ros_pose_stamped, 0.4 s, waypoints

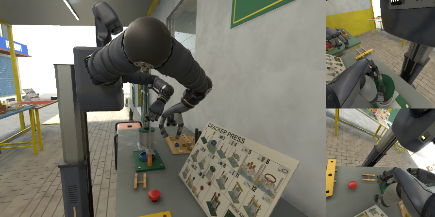R 319 -265 251, 0 0 -100, -80 61 0, 32, tips 15 23 125, 24 70 125, 7 70 126, -10 40 66, -21 39 59. L 250 33 233, -45 17 -88, 33 94 1, 21, tips 16 -21 106, 17 -72 107, 6 -43 74, -10 -40 66, -21 -39 59. Base. Camera 162 -871 466, 20 97 -17, 98 -20 1
right_pose: {position: {x: 0.3186, y: -0.2650, z: 0.2512}, orientation: {x: -0.444, y: 0.896, z: 0.001, w: 0.000}}
right_gripper: {position: 0.0321}
right_thumb: {thumb_x: 0.0150, thumb_y: 0.0231, thumb_z: 0.1247}
right_index: {index_x: 0.0241, index_y: 0.0704, index_z: 0.1250}
right_middle: {middle_x: 0.0067, middle_y: 0.0701, middle_z: 0.1255}
right_ring: {ring_x: -0.0099, ring_y: 0.0401, ring_z: 0.0659}
right_little: {little_x: -0.0213, little_y: 0.0388, little_z: 0.0593}
left_pose: {position: {x: 0.2501, y: 0.0326, z: 0.2333}, orientation: {x: -0.163, y: -0.955, z: -0.046, w: 0.242}}
left_gripper: {position: 0.0214}
left_thumb: {thumb_x: 0.0165, thumb_y: -0.0214, thumb_z: 0.1061}
left_index: {index_x: 0.0166, index_y: -0.0725, index_z: 0.1072}
left_middle: {middle_x: 0.0063, middle_y: -0.0433, middle_z: 0.0740}
left_ring: {ring_x: -0.0100, ring_y: -0.0402, ring_z: 0.0659}
left_little: {little_x: -0.0214, little_y: -0.0390, little_z: 0.0594}
base: {forward: 0.0000, left: 0.0000, turn_left: 0.000}

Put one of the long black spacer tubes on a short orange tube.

right_pose: {position: {x: 0.3182, y: -0.2657, z: 0.2517}, orientation: {x: -0.446, y: 0.895, z: 0.000, w: 0.000}}
right_gripper: {position: 0.0319}
right_thumb: {thumb_x: 0.0152, thumb_y: 0.0236, thumb_z: 0.1238}
right_index: {index_x: 0.0241, index_y: 0.0705, index_z: 0.1249}
right_ring: {ring_x: -0.0100, ring_y: 0.0410, ring_z: 0.0646}
right_little: {little_x: -0.0208, little_y: 0.0385, little_z: 0.0587}
left_pose: {position: {x: 0.2835, y: 0.0463, z: 0.2833}, orientation: {x: -0.107, y: -0.965, z: -0.032, w: 0.238}}
left_gripper: {position: 0.0210}
left_thumb: {thumb_x: 0.0163, thumb_y: -0.0211, thumb_z: 0.1058}
left_index: {index_x: 0.0166, index_y: -0.0724, index_z: 0.1083}
left_middle: {middle_x: 0.0063, middle_y: -0.0436, middle_z: 0.0744}
left_ring: {ring_x: -0.0100, ring_y: -0.0407, ring_z: 0.0658}
left_little: {little_x: -0.0210, little_y: -0.0389, little_z: 0.0596}
base: {forward: 0.0002, left: 0.0000, turn_left: -0.001}
